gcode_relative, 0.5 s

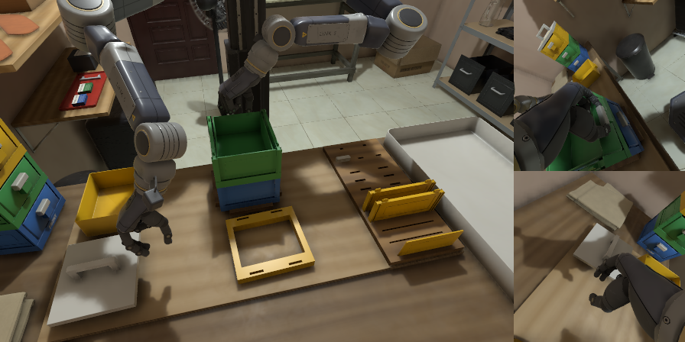R 629 -326 105, 15 22 -97, 9 -98 -20, 34, tips 15 22 124, 24 71 126, 6 71 126, -10 40 66, -21 39 59. L 323 -105 189, 10 0 -99, 2 100 0, 25, tips 15 -19 124, 16 -71 125, 7 -45 63, -10 -43 56, -22 -42 51. Base. Camera 980 -164 627, -70 12 -70, 19 98 -2

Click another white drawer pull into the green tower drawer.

T1 G91 G1 X0.4 Y-0.4 Z-0.4 A0.0 B0.0 C0.0 S34.4
T2 G91 G1 X-0.4 Y-0.5 Z10.3 A0.0 B0.0 C0.0 S9.7
